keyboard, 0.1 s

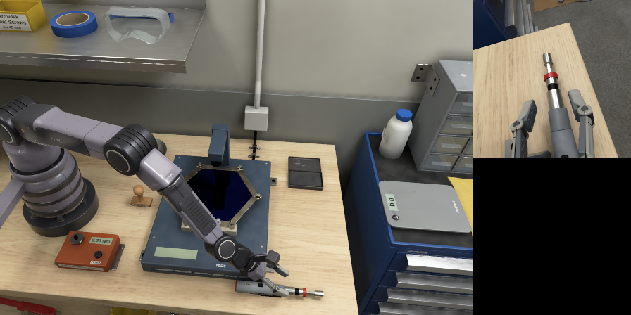R 111 829 435, 73 68 -7, -10 0 -100, 40. Camera 887, 0 69 73, 100 0 0

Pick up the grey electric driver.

> d2 f9 j1
